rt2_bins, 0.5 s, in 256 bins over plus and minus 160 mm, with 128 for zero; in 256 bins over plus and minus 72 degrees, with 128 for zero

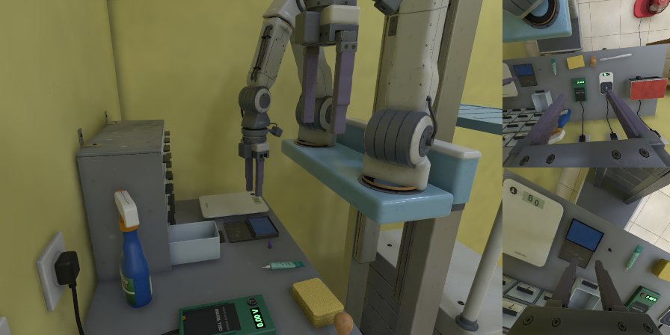R 516 -57 143, 0 -1 -100, -34 94 -1, 34. L 516 307 393, 0 0 -100, 0 100 0, 80. Camera 719 700 461, -24 -92 -31, -97 25 1

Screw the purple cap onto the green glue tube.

0 116 169 82 128 127 139 146 128 128 128 128 128 128 0
